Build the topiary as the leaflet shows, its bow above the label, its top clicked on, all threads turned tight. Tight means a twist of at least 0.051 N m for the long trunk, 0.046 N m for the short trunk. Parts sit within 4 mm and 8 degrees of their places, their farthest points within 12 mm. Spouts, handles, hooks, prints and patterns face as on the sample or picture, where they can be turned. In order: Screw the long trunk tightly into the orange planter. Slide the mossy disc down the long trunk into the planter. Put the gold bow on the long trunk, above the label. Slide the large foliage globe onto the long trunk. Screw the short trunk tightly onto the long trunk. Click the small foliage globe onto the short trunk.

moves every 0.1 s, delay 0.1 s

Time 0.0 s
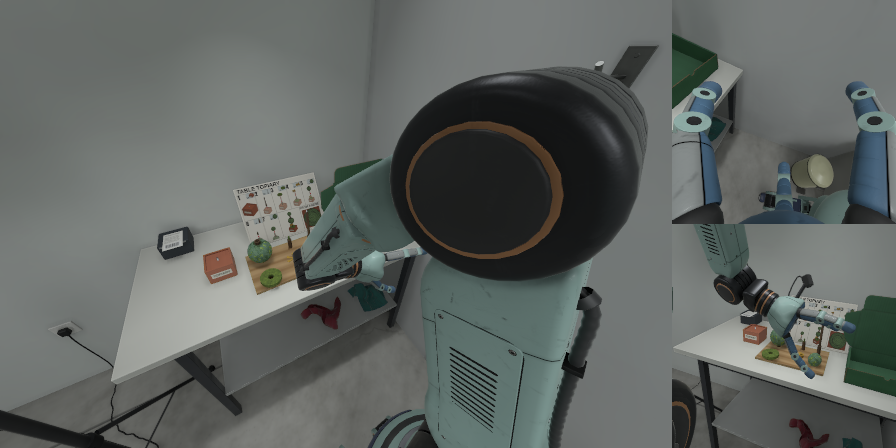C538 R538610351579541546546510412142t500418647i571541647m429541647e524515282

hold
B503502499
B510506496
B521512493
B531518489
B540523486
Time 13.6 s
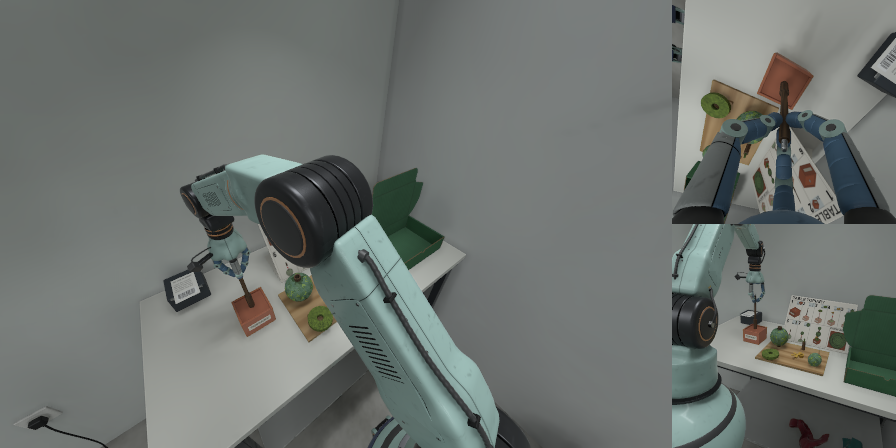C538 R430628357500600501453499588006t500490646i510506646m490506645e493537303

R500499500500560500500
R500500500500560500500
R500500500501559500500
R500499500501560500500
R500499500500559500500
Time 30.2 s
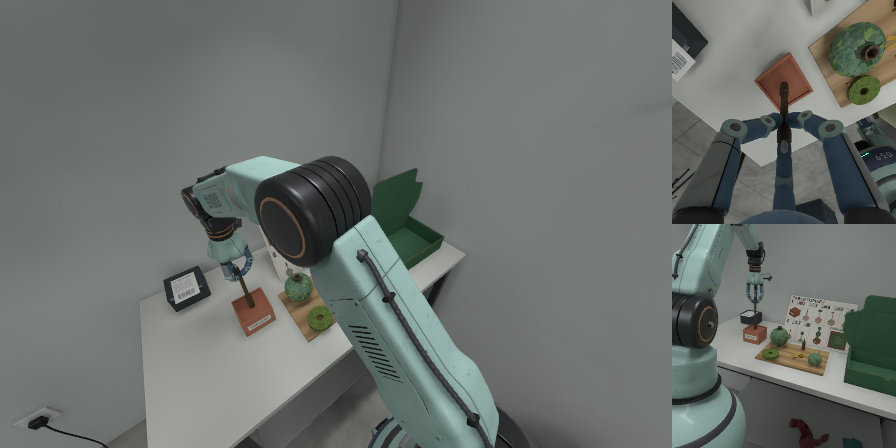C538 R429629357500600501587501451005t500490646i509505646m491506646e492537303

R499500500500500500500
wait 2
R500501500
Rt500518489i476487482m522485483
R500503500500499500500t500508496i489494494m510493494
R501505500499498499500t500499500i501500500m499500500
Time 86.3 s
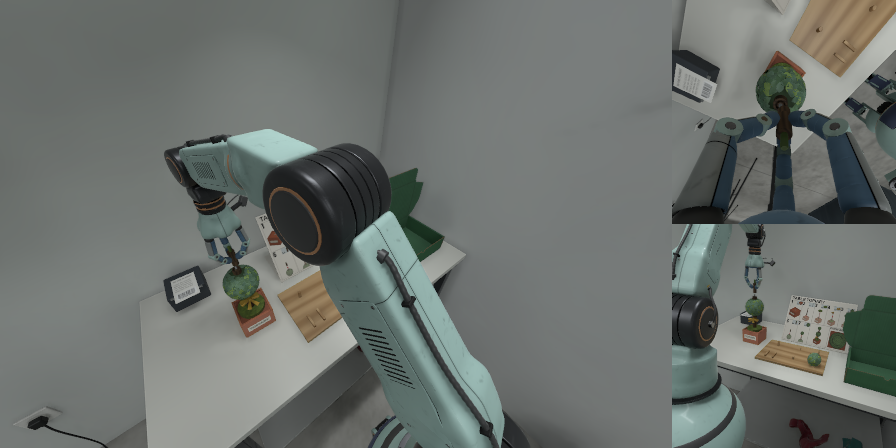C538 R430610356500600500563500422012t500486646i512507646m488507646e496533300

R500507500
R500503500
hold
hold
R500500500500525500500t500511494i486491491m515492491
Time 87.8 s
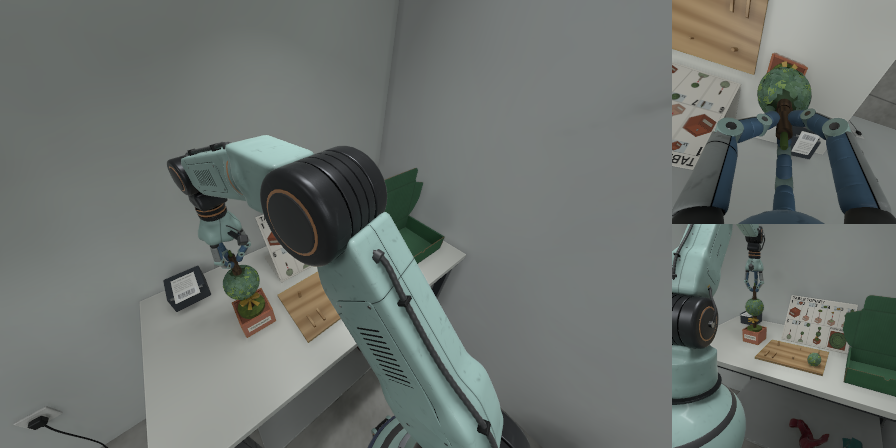C538 R430613356500600501405500468012t500486646i513507646m488507646e496533300

R500500499500559500500
R500501499500560500500
R500501499500559500500
R500500499500559500500
R500500499500559500500
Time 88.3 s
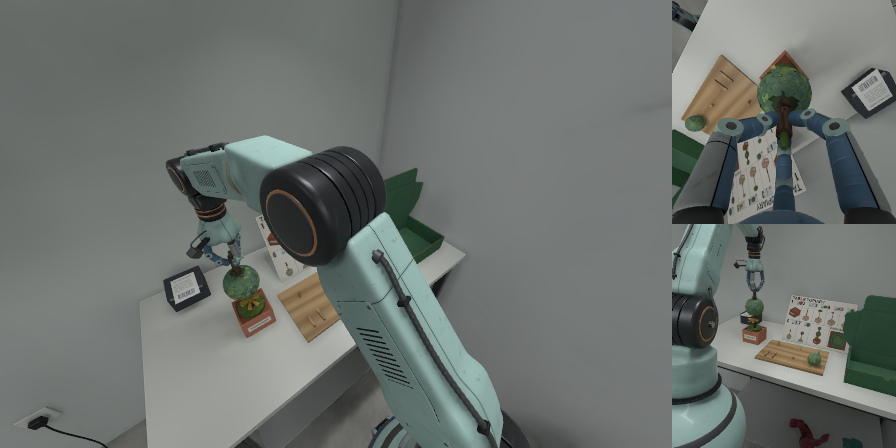C538 R430613356500600501429499570012t500486646i513507646m488507646e495533300

R499501499500560500500
R499501499500560501500i484491491m515490490
R499500499500559501500
R499500499500559500500
R499501500500559500500
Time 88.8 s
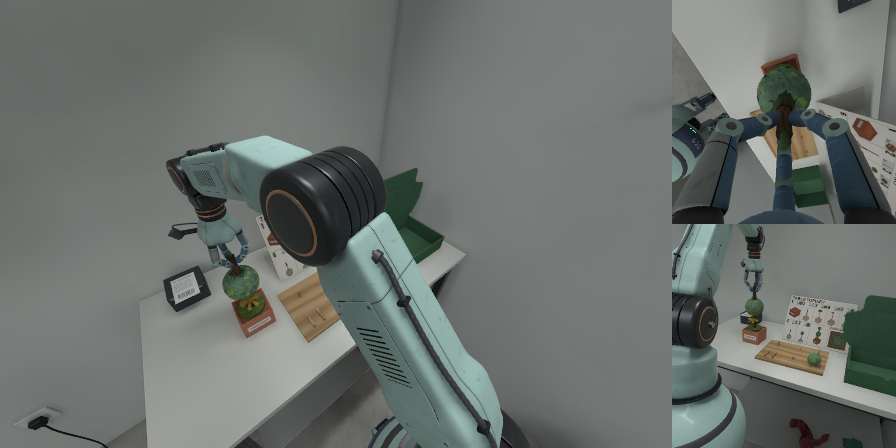C538 R430613355500600501532499595012t500486646i513507646m488507646e495533300

R499501500500559500500
R499500500500559500500
R499501500500559500500
R499501500500559500500
R499500500500556500500
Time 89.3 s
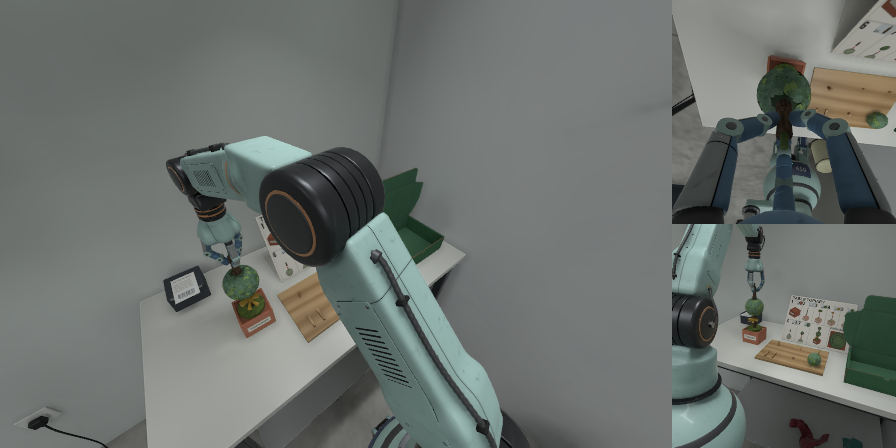C538 R430613355500600501599500513012t500486646i513507646m488507646e495534300

R499501501500541500500
R499501501500523500500
R499500500500510500500
R499500500500503500500
hold
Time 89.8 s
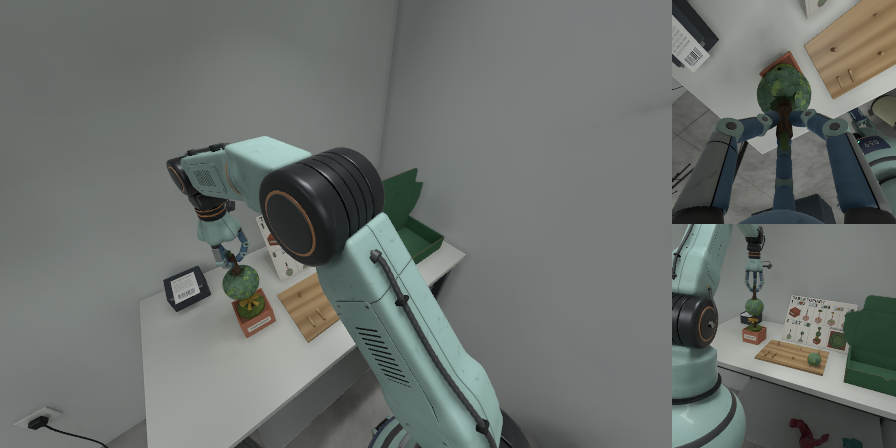C538 R430613356500600500588500452012t500486646i513507646m488507646e495534300

hold
R500501500500499500500t500506497i492495496m508495496
R500501500500497500500t500500499i499500500m501500500
R500500501500494500500t500498500i502501500m498501500
R499501501500489500500t500496500i504502500m497502500
R499501500500472500500t500496500m497502499
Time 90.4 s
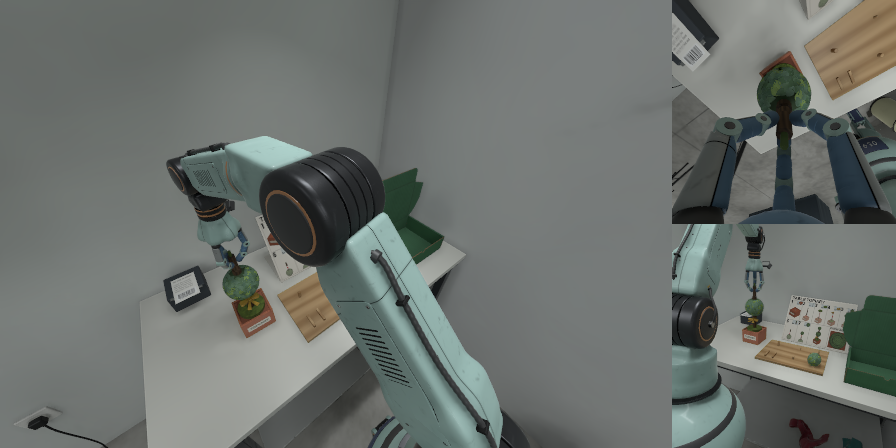C538 R430613356500600501589500455015t500484646i514508647m487508647e495534300

R500500500500454500500t500497500
R500500500500446500500t500499500
R500500500500444500500m498501500
R500500500500445500500t500499500
R500500500500445500500
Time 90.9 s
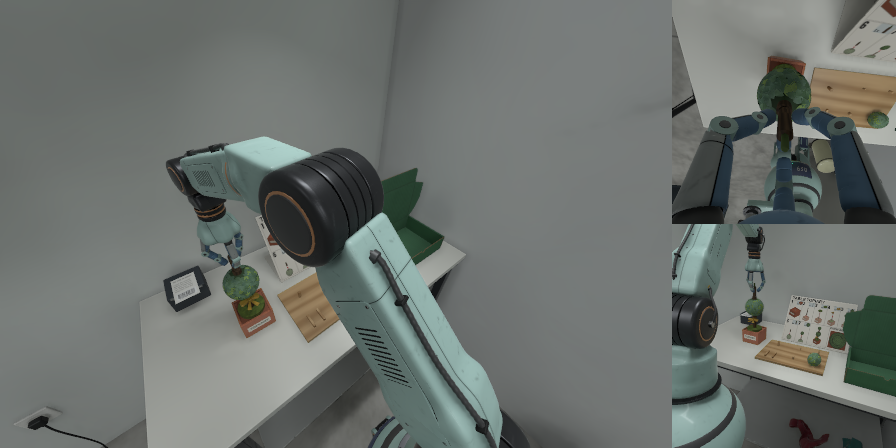C538 R429613356500600501594500533022t500481646i517510647m484510646e495534300

R500500500500444500500
R500500500500444500500
R500500500500445500500
R500500500500444500500
R500500500500445500500
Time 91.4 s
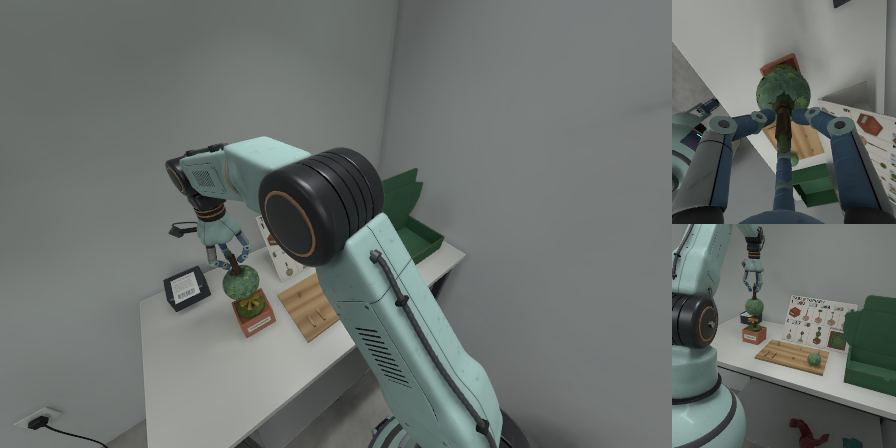C538 R429613356500600501519499598024t500480646i517510647m483510646e495534300

R500500500500445500500
R500500500500444500500
R500500500500444500500
R500500500500445499500
R500500500500445499500
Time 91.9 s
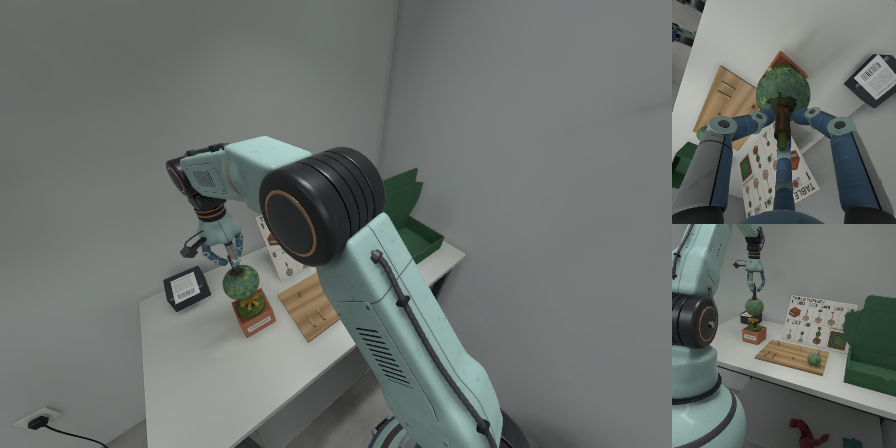C538 R429613356500600501424499565024t500480646i517510647m483510646e495533300

R500500500500444500500
R500500500500445500500
R500500500500445500500
R500500500500445500500
R500500500500444500500
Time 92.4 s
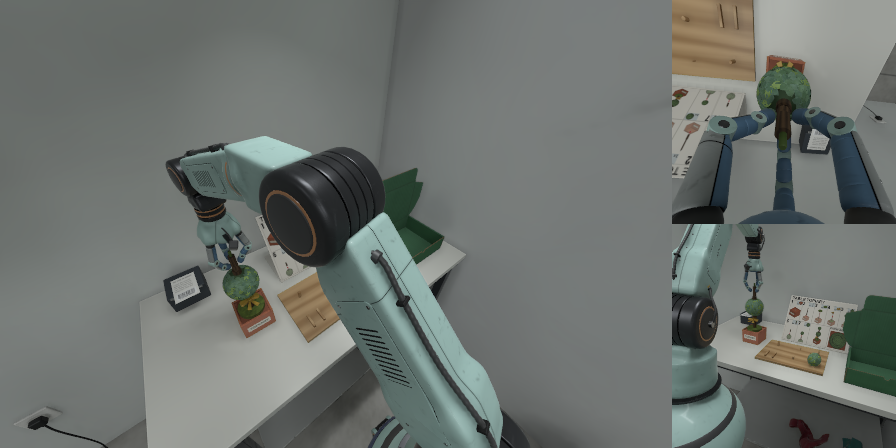C538 R429613356500600501405500468024t500480646i517510647m483510646e495533300

R500500500500444500500
R500500500500445500500
R500500500500444500500
R500500500500445500500
R500500500500445500500
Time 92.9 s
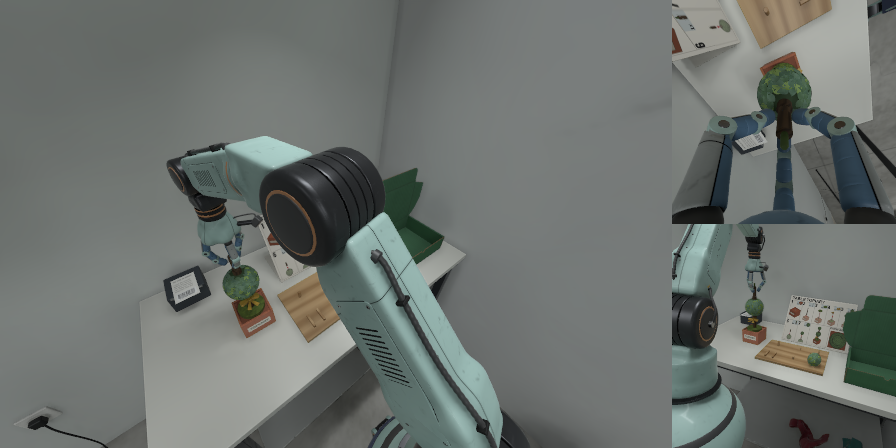C538 R430613356500600501480501402024t500480646i517510647m483510646e495533300

R500500500500445500500
R500500500500448500500
R500500500500468500500
R500500500500488500500
hold
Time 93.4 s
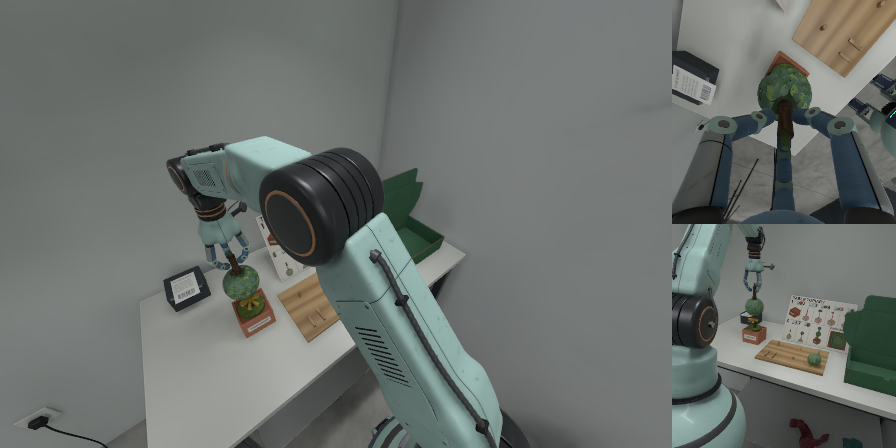C538 R430613356500600500564500423024t500480646i517510647m483510646e495534300

hold
R500500500500501500500t500504500i496498500m503498500
R500500500500503500500
R500500500500506500500i496498500
R500500500500511500500t500504501i499500500m503498501
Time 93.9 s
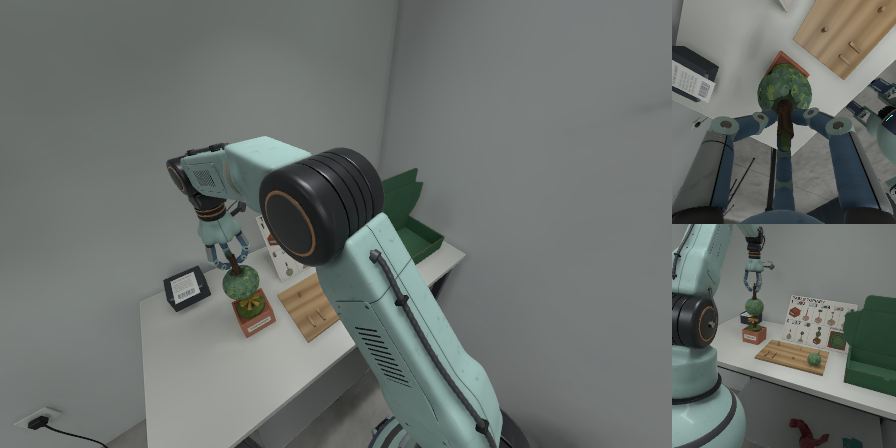C538 R430613356500600500565500424019t500483646i515509647m484509646e495534300

R500500500500530500500t500504501m503498501
R500501500500549500500t500504500m504498500
R500501500500557500500t500502499i495498498m503498498
R500501499500558500500t500507496i488494494m509495494
R500500499500560500500t500511493i483491490m514491491
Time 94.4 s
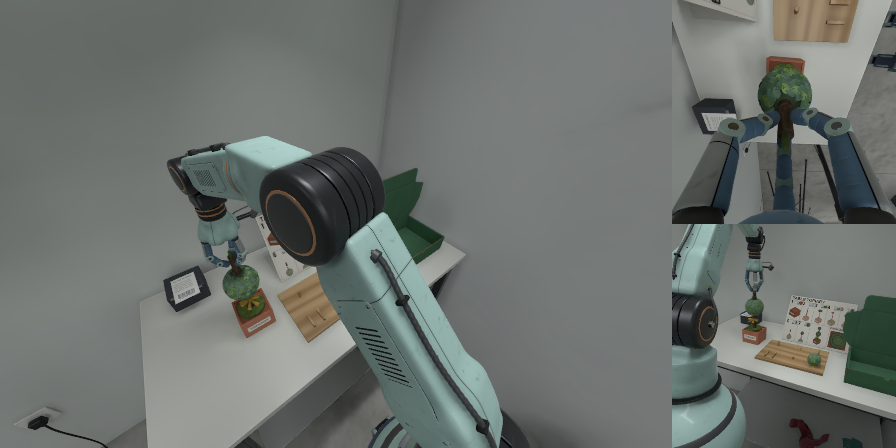C538 R430613356500600501505501400015t500486647i515508647m487508647e495534300

R500500500500560500500t500513493i482491490m515491491
R499500500500559500500
R499499500500559500500
R499499500500559500500
R500500500500559500500
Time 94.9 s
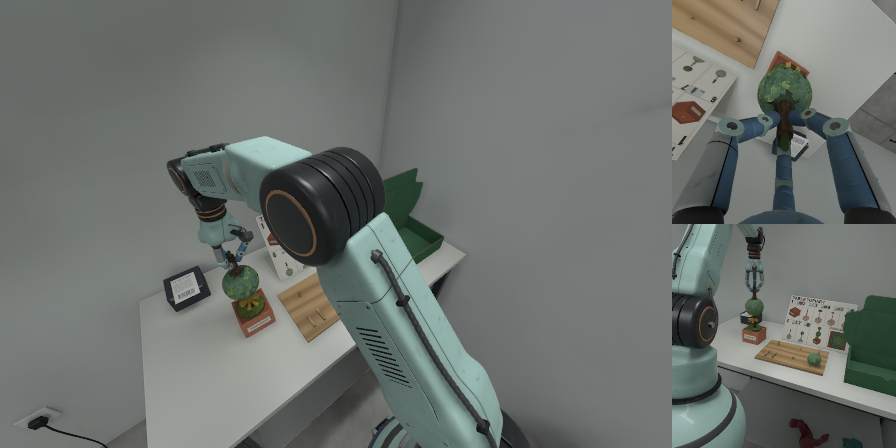C538 R430614356500600501413500452012t500487646i513507646m488507646e495533300

R500500500500560500500
R500499500500560500500
R499500500500559500500
R499500500500558500500
R500500500500559500500
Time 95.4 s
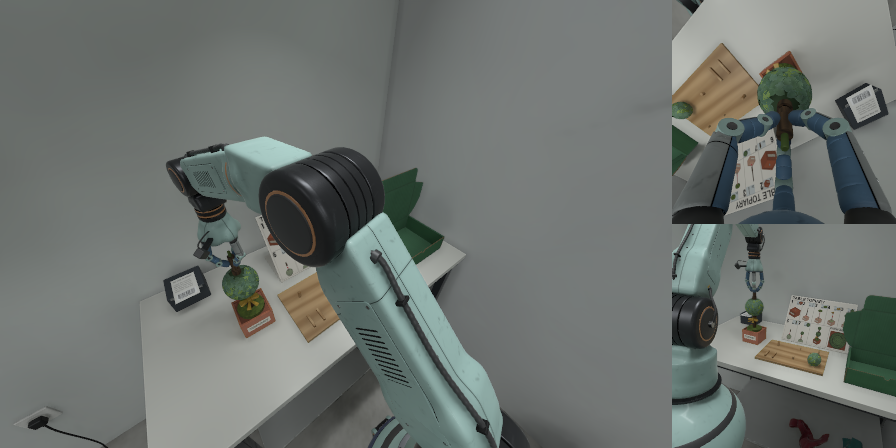C538 R430614356500600501418500557012t500487646i513507646m488507646e495534300

R500500500500559500500
R500500500500558500500
R500500500500559500500
R500500501500559500500
R500500501500559500500
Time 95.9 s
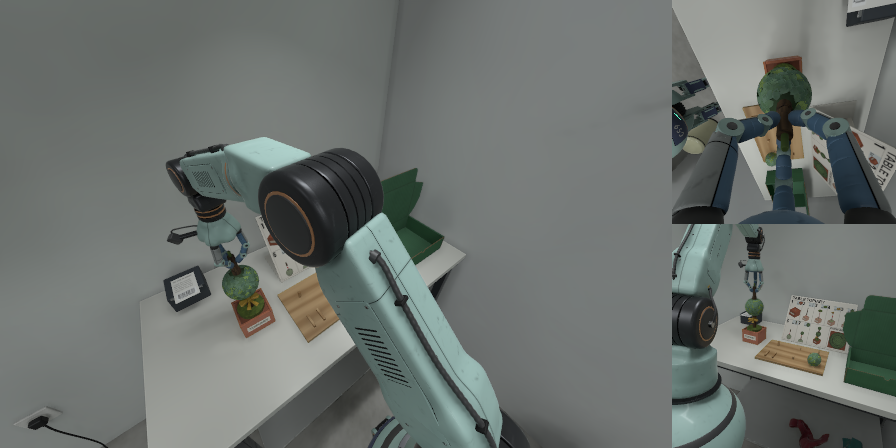C538 R430614356501600501515499599012t500487646i513507646m488507646e495534300

R500500500501560500500
R500500500501560500500
R500500500500558500500
R500500501500559500500
R501500501500559500500
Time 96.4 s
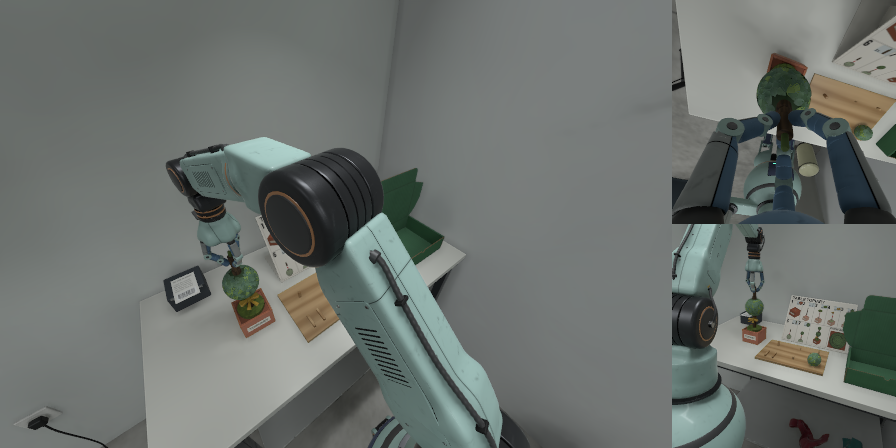C538 R429614356500600501595499530012t500487646i513507646m488507646e495534300

R501500500500556500500
R501500500500538500500
R500500500500519500500
R500500500500507500500
hold
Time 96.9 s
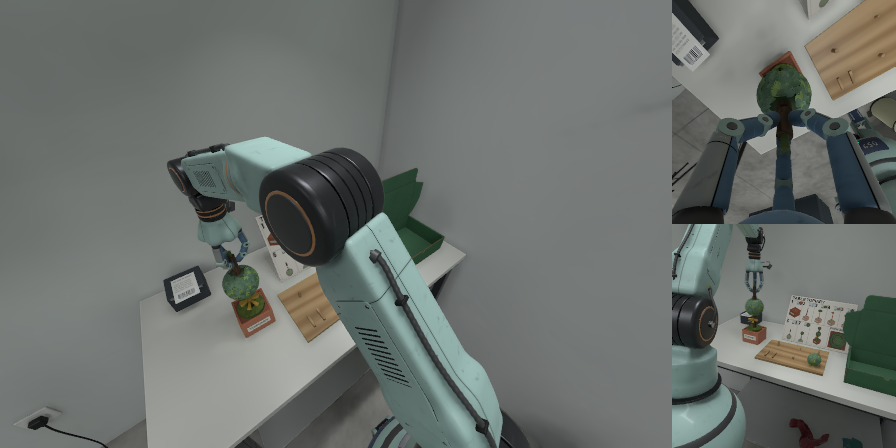C538 R430614356500600500588500452012t500487646i513507646m488507646e495534300

hold
R500500500500499500500t500509496i488494494m512494494
R501500500500498500500t500503498i496498498m504498498
R501500500500495500500t500499500i501500500m499500500
R500500500500488500500t500497500i503502500m497502500
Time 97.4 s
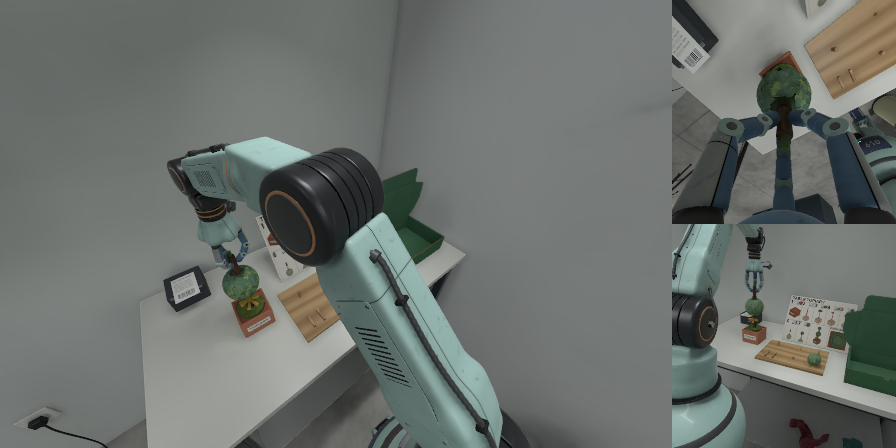C538 R430614356500600500588500453013t500486646i513507646m487507646e495534300

R500500500500471500500t500496500i504502500m497503500
R500500500500454500500
R500500500500447500500i502501500
R500500500500445500500t500498500m499501500
R500500500500445500500i500501500
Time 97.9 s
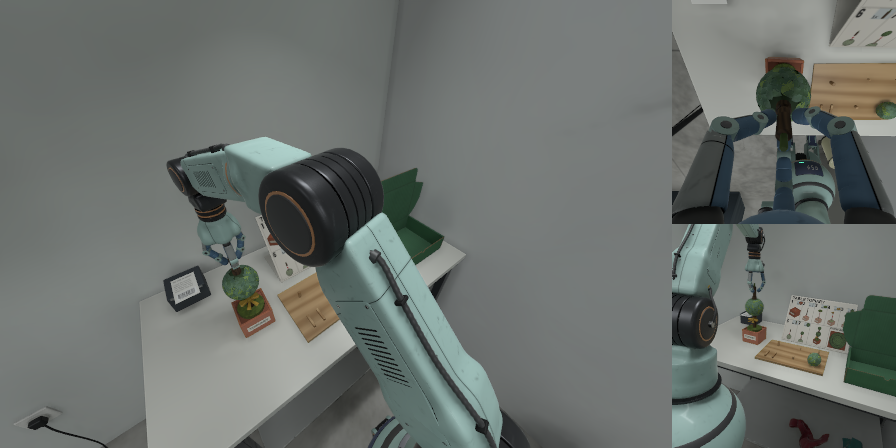C538 R430614356500600500598500522022t500481646i517509646m484509646e495534300

R500500500500444500500m499501500
R500500500500444500500
R500500500500445500500
R500500500500445500500
R500500500500444500500
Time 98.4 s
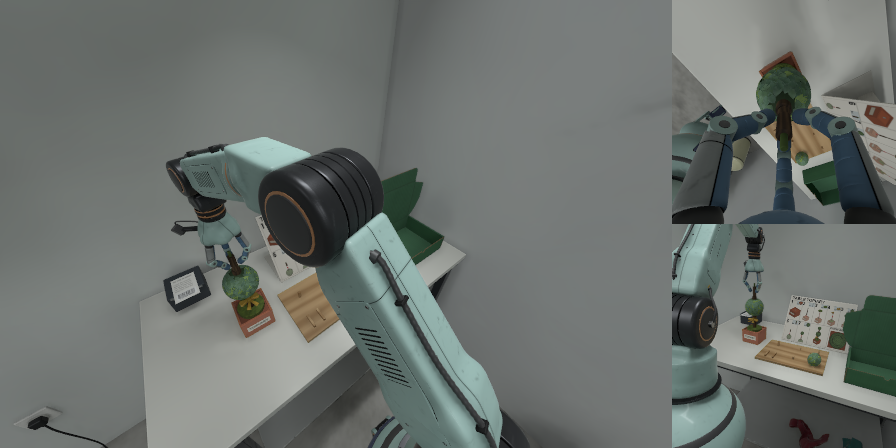C538 R430614356500600501530499595024t500480646i517510646m483510646e495534300

R500500500500444500500
R500500500500445500500
R500500500500445500500
R500500500500445500500
R500500500500444500500
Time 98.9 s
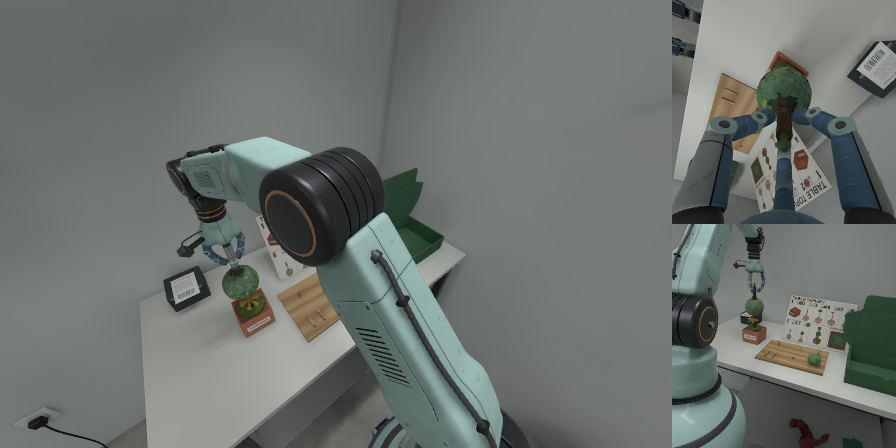C538 R430614356500600501432499574024t500480646i517510646m483510646e495533300

R500499500500444500500
R500499500500445499500
R500500500500445499500
R500501500500444500500
R500500500500444500500
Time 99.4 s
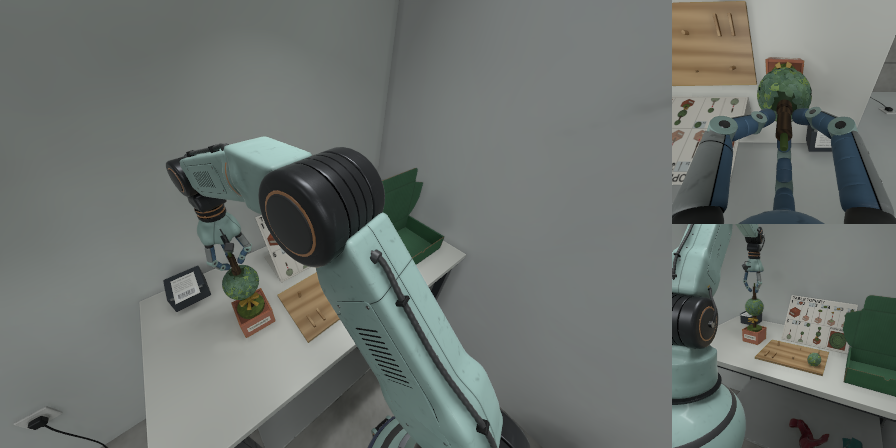C538 R430614356500600501402500478024t500480646i517510646m483510646e495534300

R500500500500445500500
R500500500500445500500
R500500500500444500500
R500500500500445500500
R500500500500444500500
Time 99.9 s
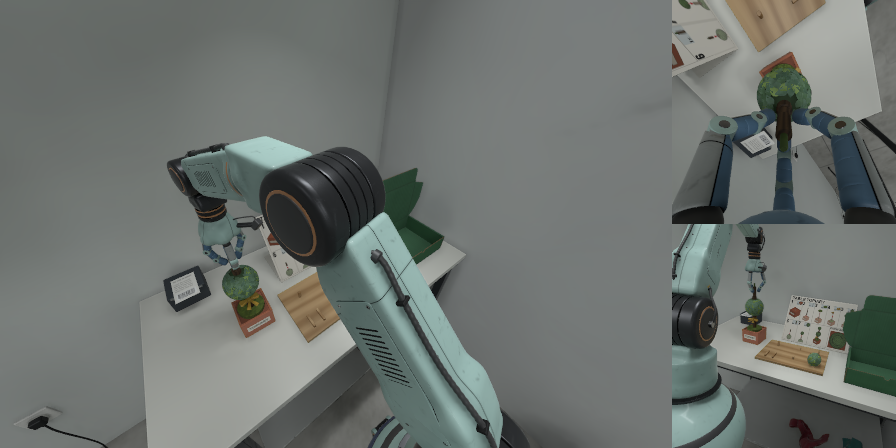C538 R430614356500600501469501405024t500480646i517510646m483510646e495533300

R500500500500444500500
R500500500500444500500
R500500500500449500500
R500500500500468500500
hold
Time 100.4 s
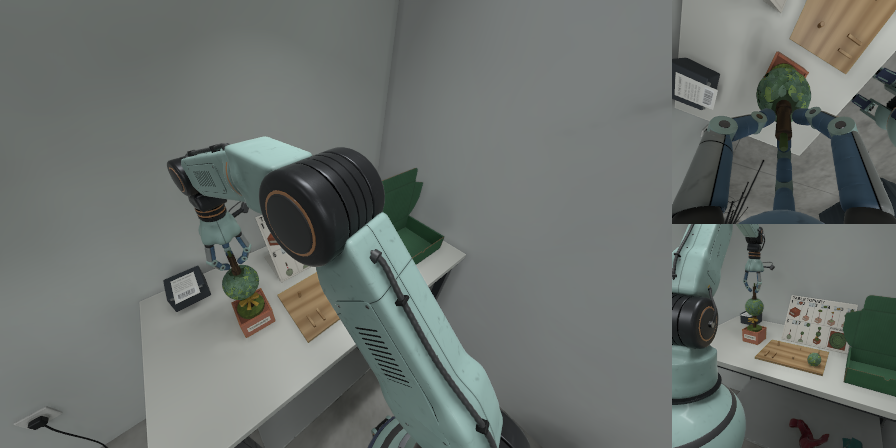C538 R430614356500600500562500422024t500480646i517510646m483510646e495534300

R500500500500498500500
hold
hold
R500500500500501500500t500504500i496498500m504498500
R500500500500503500500
R500500500500506500500t500504500i496498500m504498500
